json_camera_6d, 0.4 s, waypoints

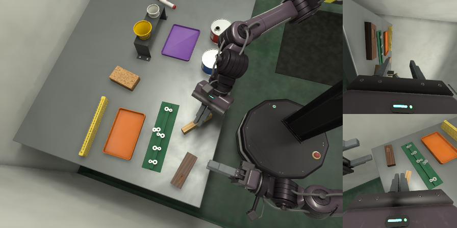R 88 23 682, -35 76 55, -78 -56 27, 4. L 118 152 625, -93 -32 20, -9 -32 -94, 56. Camera 764, -9 -32 -94
{"right": {"position": [0.088, 0.023, 0.682], "rotation": [-0.509, 0.337, -0.792, -0.784, -0.561, 0.265], "gripper": 0.004}, "left": {"position": [0.118, 0.152, 0.625], "rotation": [-0.366, 0.892, -0.264, -0.089, -0.316, -0.944], "gripper": 0.056}}

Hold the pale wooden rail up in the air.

{"right": {"position": [0.097, 0.017, 0.688], "rotation": [-0.544, 0.325, -0.774, -0.751, -0.600, 0.276], "gripper": 0.040}, "left": {"position": [0.118, 0.152, 0.625], "rotation": [-0.366, 0.892, -0.264, -0.089, -0.316, -0.944], "gripper": 0.056}}
